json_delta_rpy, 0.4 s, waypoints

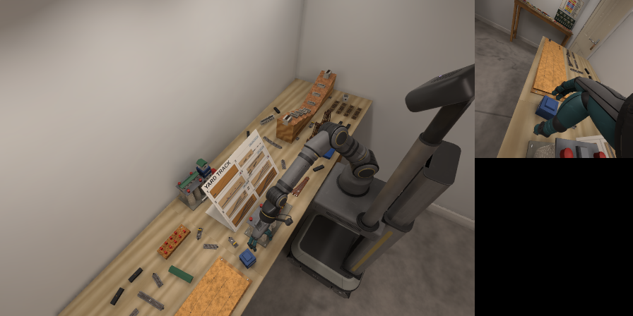R 249 513 137, -24 9 -97, 38 92 -1, 64, tips 13 1 105, 17 78 106, 3 78 105. Base. Camera 54 818 1091, 44 -49 -76, -80 -59 -8

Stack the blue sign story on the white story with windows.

{"arm": {"position": {"x": 35.6, "y": 56.6, "z": -42.1}, "rotation": {"roll": -5.5, "pitch": -13.6, "yaw": 9.0}, "grip": 0.78, "thumb": {"thumb_x": 0.0, "thumb_y": 0.9, "thumb_z": 0.0}, "index": {"index_x": 0.5, "index_y": -0.9, "index_z": 0.0}, "middle": {"middle_x": -0.1, "middle_y": -0.1, "middle_z": 0.1}}, "base": {"forward": 0.0, "left": 0.1, "turn_left": 0.0}}
